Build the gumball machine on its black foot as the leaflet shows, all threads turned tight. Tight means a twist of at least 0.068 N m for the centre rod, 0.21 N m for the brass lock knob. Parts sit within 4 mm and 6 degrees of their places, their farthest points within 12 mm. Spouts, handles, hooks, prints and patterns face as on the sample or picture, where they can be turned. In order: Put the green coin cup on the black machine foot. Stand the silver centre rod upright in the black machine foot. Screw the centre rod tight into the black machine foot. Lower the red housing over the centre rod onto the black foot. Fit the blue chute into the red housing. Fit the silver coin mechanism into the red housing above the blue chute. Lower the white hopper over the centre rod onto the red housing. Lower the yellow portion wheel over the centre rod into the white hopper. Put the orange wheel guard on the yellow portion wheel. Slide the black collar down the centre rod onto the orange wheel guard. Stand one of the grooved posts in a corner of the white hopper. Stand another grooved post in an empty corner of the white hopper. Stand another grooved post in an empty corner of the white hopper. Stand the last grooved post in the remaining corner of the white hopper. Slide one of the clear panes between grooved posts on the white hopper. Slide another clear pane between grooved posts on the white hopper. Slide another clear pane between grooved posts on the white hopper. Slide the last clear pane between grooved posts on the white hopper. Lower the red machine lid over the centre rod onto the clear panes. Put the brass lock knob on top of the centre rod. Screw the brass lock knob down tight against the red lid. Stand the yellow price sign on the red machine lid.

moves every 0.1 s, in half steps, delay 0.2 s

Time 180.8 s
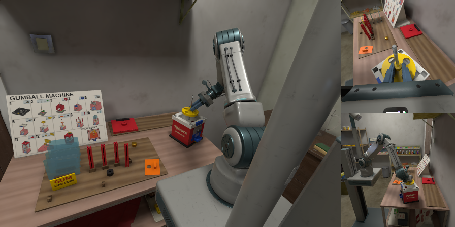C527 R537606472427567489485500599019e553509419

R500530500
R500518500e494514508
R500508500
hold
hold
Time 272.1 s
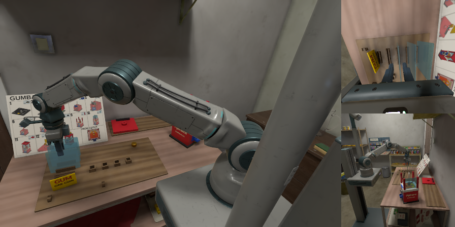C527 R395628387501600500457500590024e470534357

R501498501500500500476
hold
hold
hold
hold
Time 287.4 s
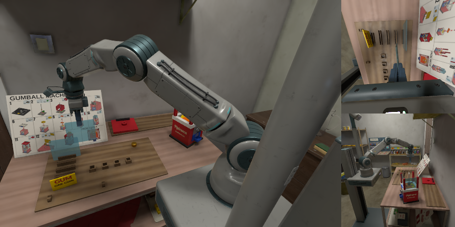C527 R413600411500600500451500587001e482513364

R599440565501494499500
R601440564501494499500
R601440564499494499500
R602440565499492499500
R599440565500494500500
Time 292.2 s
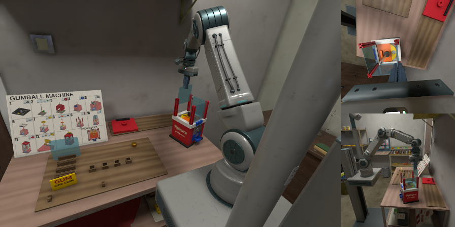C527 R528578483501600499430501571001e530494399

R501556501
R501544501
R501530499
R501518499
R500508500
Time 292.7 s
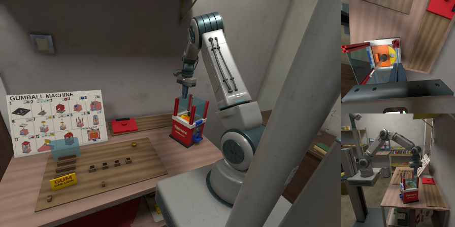C527 R528591483501600499430501571001e528498402

hold
hold
R500500500
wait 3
R500500500500500500523
hold
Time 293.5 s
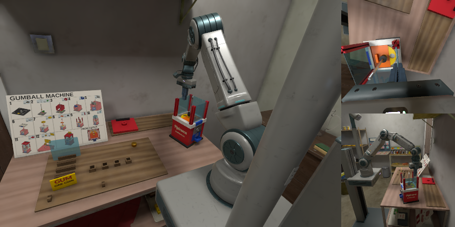C527 R528592483501600500430501571001e528498402

hold
hold
hold
hold
hold
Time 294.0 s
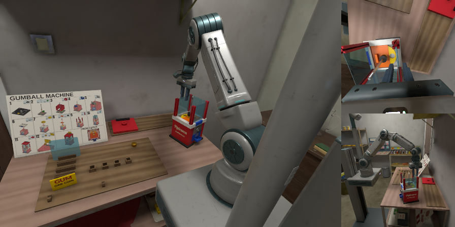C527 R528592483501600500430501571024e528498402

R500482500
R500462500
R490448496
R476448487499502501500
R445462472497504503500
R414478457497506503500
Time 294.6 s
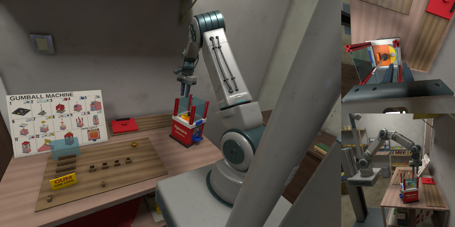C527 R526584482501600500430501571024e529495399

R391498444496508504500
R381510440497508506500
R377516438497508506500
R375516437496508507500
R375516437496510507500
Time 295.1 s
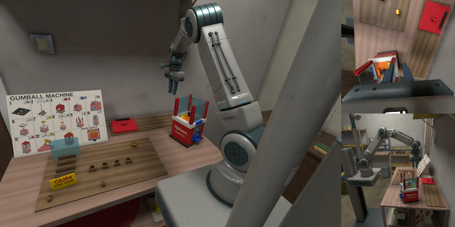C527 R502582470497600497434500575024e521492390

R377516438497510506500
R377516438497508506500
R375516437496508507500
R377516438496508507500
R377516438496508507500
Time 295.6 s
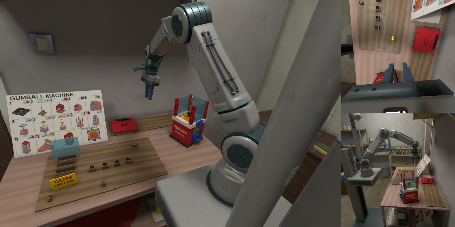C527 R470586454492600495440499580024e510495384

R377516438497508506500
R378516437497510506500e445532475
R377516436497510506500
R375516437496508507500
R377516438496508507500
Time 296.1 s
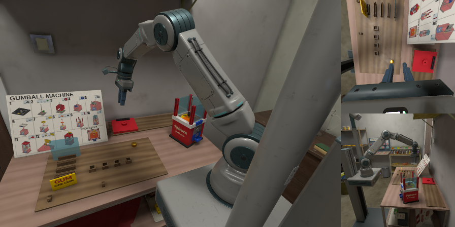C527 R439590439487599493447499585024e497502378

R378516440496508507500
R378516437497508506500
R379518438497508506500
R382526441497508506500
R392538446497508506500
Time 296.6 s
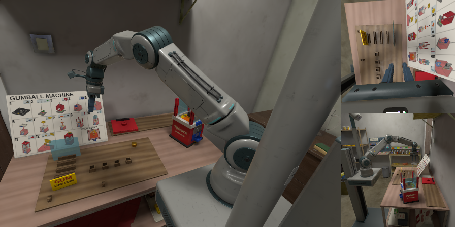C527 R406594423481598491454499589024e483517375

R414558457497506506500
R443570472499504504500
R471564487
R487548496500502503500
R497524500
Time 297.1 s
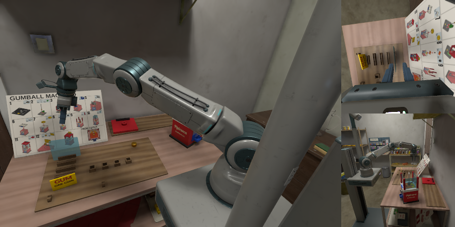C527 R385606412478597490458500591024e474536375

R501508501
hold
hold
hold
hold
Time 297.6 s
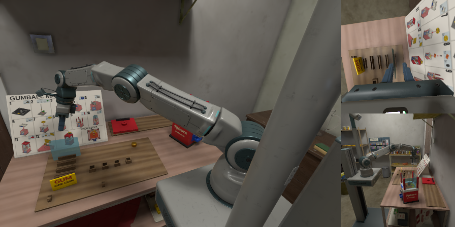C527 R384612411476597490459499591024e473539375

hold
R504514487500498500500
R509532475
R509552472499496499500
R507564479
R506564489
R503548494
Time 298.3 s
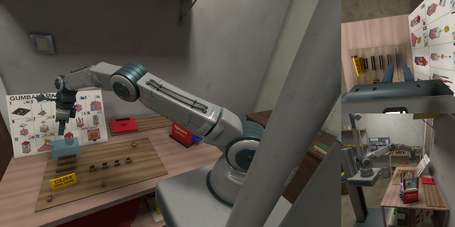C527 R385619407477597489457500590024e472539372

R501524499
hold
hold
R500498500500500500476
hold
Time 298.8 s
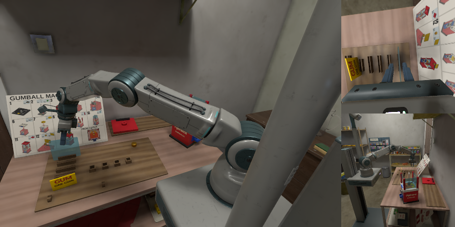C527 R386628406477597489457500590024e471541372

hold
hold
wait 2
R500482500
R501462499
R507440502501498501500
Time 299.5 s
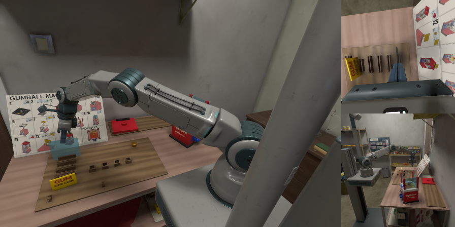C527 R386627406478597489457500590001e471541372

R517430506500492500500
R545424518500482500500
R576428530500470500500e539416506
R601434539500462500500
R612444542500458500500
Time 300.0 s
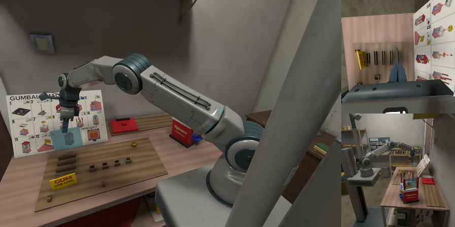C527 R394610409478597487447500585001e477526372

R617452546500454500500
R619452546499454499500
R621452547500454497500
R619452546500454497500
R619452546500454500500
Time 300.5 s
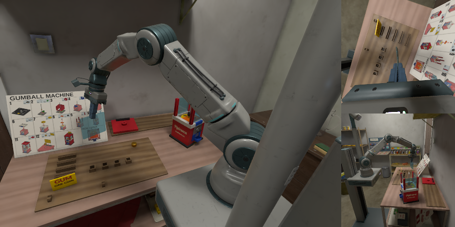C527 R423597420485597479418500558001e493506378

R619452546500454500500
R621452547500454500500
R621452547500454497500
R621452547500454497500
R619452546500454497500
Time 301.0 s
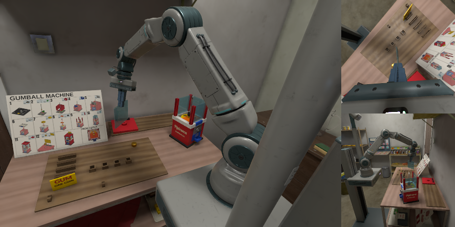C527 R454584432494597475402500521001e509495383

R618452547500454500500
R619452549499454499500
R619452549500454497500
R618452547501454499500
R619452546500454500500
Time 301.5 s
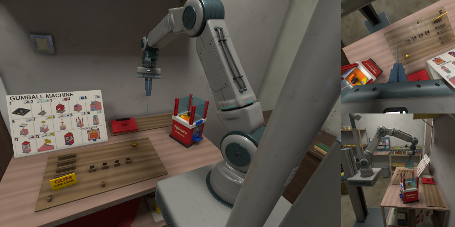C527 R484572444506597475402500480001e523489386

R621452547500454500500
R618452550500454497500
R614456546500456497500
R601470541500460500500
R586486534500468500500
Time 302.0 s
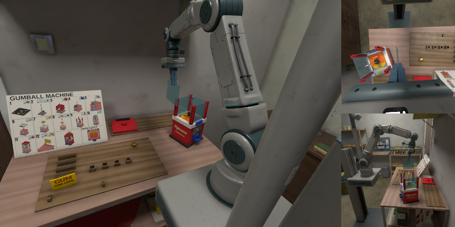C527 R512561455514597478416501446001e533485387

R556506524501478499500
R529518513501488499500
R510516504
hold
hold
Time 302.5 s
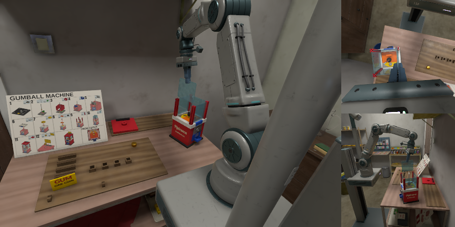C527 R528560461519597482429501430001e539485388

hold
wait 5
R506500494497500500500
R512502489496500499500
R510502490
hold
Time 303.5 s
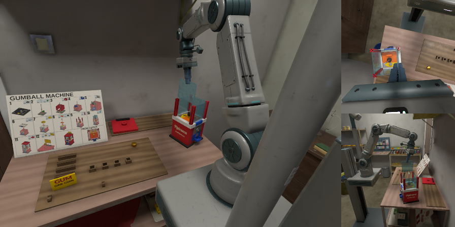C527 R528561460519596481429500430001e539484388

hold
hold
hold
R501504501
R500508503
R500510503
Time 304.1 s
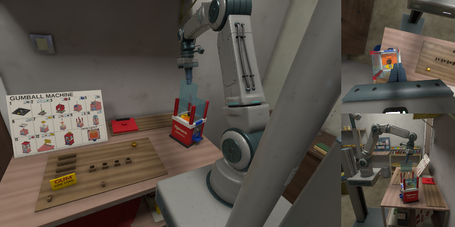C527 R529561459519596480429500430001e539484388

R500508500
R501510499
R500510500
R500500500
hold
